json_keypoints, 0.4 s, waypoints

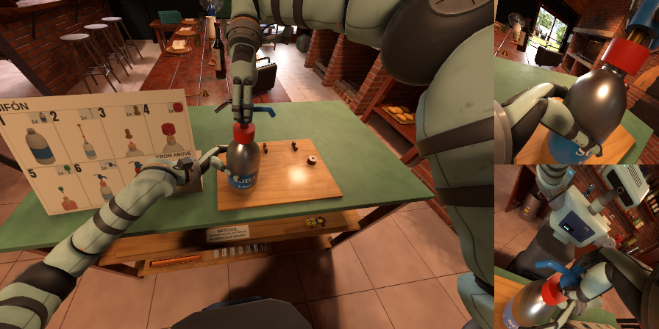R 500 -56 279, -14 2 -99, -94 32 14, 26, tips 12 19 104, 21 57 105, 5 57 104. L 504 -47 120, -19 -93 -30, -98 20 0, 81, tips 12 12 103, 18 -88 104, 3 -88 105. Base. Camera 205 -12 466, 64 -12 -76, -14 -99 4
{"right": {"points": [516.8, -58.7, 397.3, 521.3, -63.3, 275.3, 478.2, -48.8, 281.8], "thumb": [12.4, 18.7, 104.4], "index": [20.7, 57.4, 105.0], "middle": [4.5, 57.2, 104.2]}, "left": {"points": [526.8, 65.5, 156.6, 454.9, -36.6, 119.9, 553.5, -56.6, 120.2], "thumb": [11.8, 11.9, 102.7], "index": [17.5, -87.7, 103.9], "middle": [3.3, -87.7, 105.4]}, "base": [0.0, 0.0, 0.000]}

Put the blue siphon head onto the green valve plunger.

{"right": {"points": [515.2, -58.5, 404.2, 524.5, -64.1, 282.0, 476.2, -49.5, 288.2], "thumb": [12.4, 15.9, 104.5], "index": [20.4, 60.1, 105.1], "middle": [4.5, 58.9, 104.2]}, "left": {"points": [527.1, 65.4, 156.8, 459.3, -37.5, 120.1, 549.6, -55.8, 120.3], "thumb": [13.4, -0.1, 106.1], "index": [17.3, -80.2, 105.9], "middle": [2.9, -84.2, 106.4]}}
